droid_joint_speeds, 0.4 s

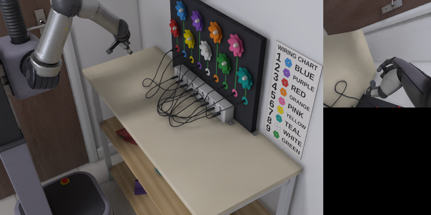R joints 159 13 17 121 -130 21 45, 457 -14 192, 42 0 -91, 0 100 0, 18, tips 14 18 91, 14 61 92, 6 36 62, -8 34 55. Torso joints 725. Base. Camera -100 -1367 1013, 36 70 -62, 87 -50 -6

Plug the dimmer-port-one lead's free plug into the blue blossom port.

done
